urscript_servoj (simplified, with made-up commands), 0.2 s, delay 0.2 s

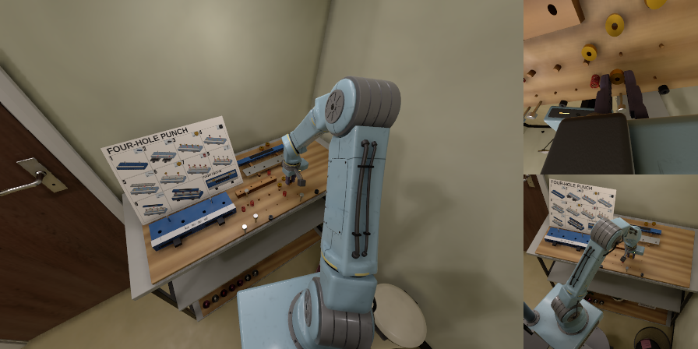R joints 18 32 15 112 -24 44 -26, 525 -53 61, 0 1 -100, 33 -94 -1, 18. Torso joints 471. Head -12 45. Camera 20 168 642, 69 -14 -71, -20 -98 0
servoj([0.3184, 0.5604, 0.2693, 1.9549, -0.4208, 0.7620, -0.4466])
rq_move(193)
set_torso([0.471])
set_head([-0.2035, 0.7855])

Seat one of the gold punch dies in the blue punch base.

servoj([0.1625, 0.4780, 0.2875, 2.0099, -0.4041, 0.7922, -0.2968])
rq_move(255)
set_head([-0.2023, 0.7859])
